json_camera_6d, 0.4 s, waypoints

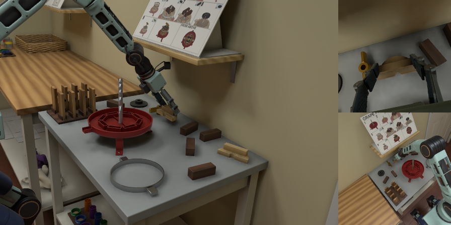R -1 -24 1349, 43 66 61, 57 32 -76, 83. Base. Camera 550, 5 -93 -37
{"arm": {"position": [-0.001, -0.024, 1.349], "rotation": [0.698, -0.676, 0.238, 0.570, 0.323, -0.755], "gripper": 0.083}, "base": [0.000, 0.000, 0.000]}

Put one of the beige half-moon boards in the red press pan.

{"arm": {"position": [-0.089, -0.078, 1.244], "rotation": [0.718, -0.654, 0.237, 0.548, 0.322, -0.772], "gripper": 0.072}, "base": [0.000, 0.000, 0.000]}
